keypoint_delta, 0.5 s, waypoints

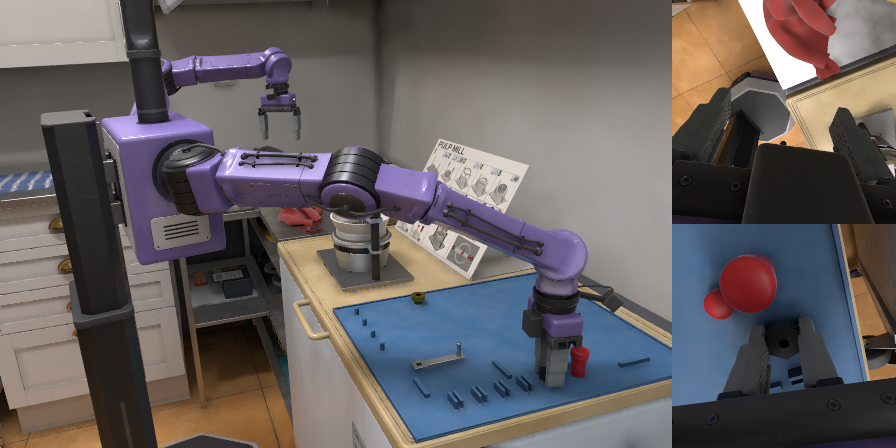R 331 546 795, 1 100 0, 11 0 -99, 29. L -179 275 1671, 0 100 0, 95 0 -31, 94. Base. Camera 567, -1 32 95, 100 5 0

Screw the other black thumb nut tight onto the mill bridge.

R491451518500500472500500530 L500500500 B500500500
